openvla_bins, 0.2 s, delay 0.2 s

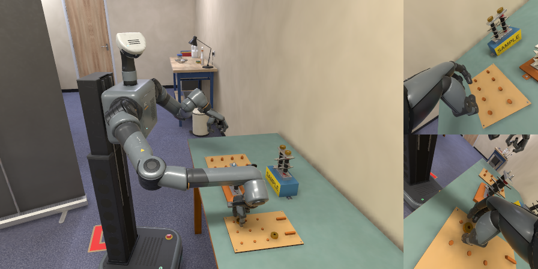R 150 333 1031, 0 92 39, -14 -39 91, 38, tips 17 19 124, 26 74 125, 6 74 125, -13 40 67. L 82 -13 1389, 0 92 40, -99 7 -15, 15, tips 17 -25 108, 26 -69 109, 6 -44 75, -13 -40 67. Base. Camera 754, 0 -91 -40

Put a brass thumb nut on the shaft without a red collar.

128 128 128 128 128 128 97 128 130 128 128 126 128 128 126 128 128 128 128 128 128 128 128 128 128 39 128 128 128 128 128 128 128 128 128 128 128 128 128 128 128
